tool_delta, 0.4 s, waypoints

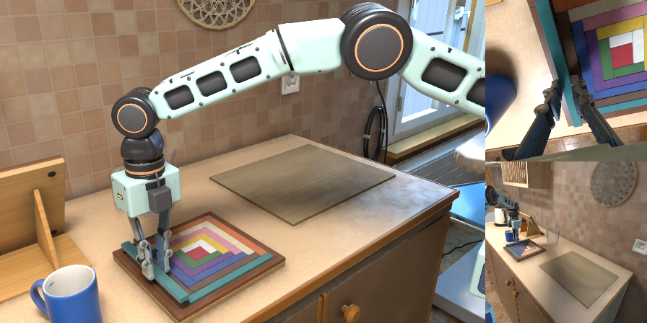R -162 454 610, -1 100 0, 75 1 66, 17. Base. Camera 513, -1 39 92, 100 1 0

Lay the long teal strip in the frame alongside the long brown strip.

R500500507500500500495 B500500500
